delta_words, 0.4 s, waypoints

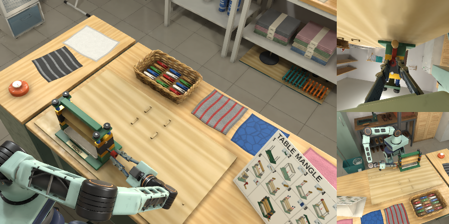R -164 1160 672, -68 25 69, -59 38 -71, 21. Base. Camera 1253, 3 79 61, 100 -3 0

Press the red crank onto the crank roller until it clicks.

R left 3 away 2 tipaway 0 close 11 B500500500
